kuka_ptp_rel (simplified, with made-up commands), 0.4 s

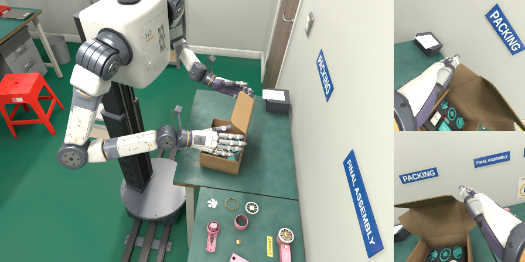R joints -19 28 -21 127 2 -18 67, 436 -79 224, 42 76 -50, 89 -24 39, 30, tips 56 104 75, 27 144 96, 5 153 102, -17 142 102, -40 122 85. L joints -22 38 -31 133 -44 -47 161, 417 156 213, 73 -64 -24, -60 -76 24, 29, tips 56 -104 74, 27 -143 97, 4 -153 102, -18 -145 98, -40 -123 85. Torso joints 839. Base. Camera 600 -735 965, -26 63 -73, 92 39 1

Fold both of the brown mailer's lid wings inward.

R: PTP_REL {A1 -3.70, A2 -7.53, A3 4.47, A4 0.26, A5 2.81, A6 -3.27, A7 5.31}
R: GRIP(30.1)
L: PTP_REL {A1 -0.05, A2 0.02, A3 0.03, A4 0.02, A5 -0.03, A6 0.03, A7 0.05}
L: GRIP(29.3)
